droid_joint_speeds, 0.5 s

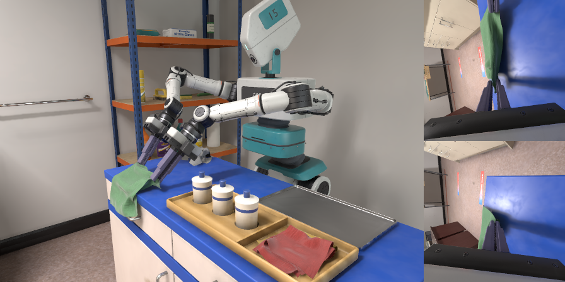R joints 112 31 -123 99 -117 46 -8, 637 -129 47, 65 12 -75, -76 1 -65, 2. L joints 100 23 -108 84 -115 50 -19, 676 64 44, 64 -18 -75, -76 1 -65, 11. Torso joints 220. Base. Camera 1114 934 404, -59 -77 -24, -79 61 -1

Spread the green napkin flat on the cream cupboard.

[0.10, 0.08, -0.04, 0.35, -0.06, 0.13, 0.22, 0.96, 0.08, 0.16, -0.03, 0.42, -0.07, 0.13, 0.24, 0.96, 0.000, 0.000, 0.000, 0.000]
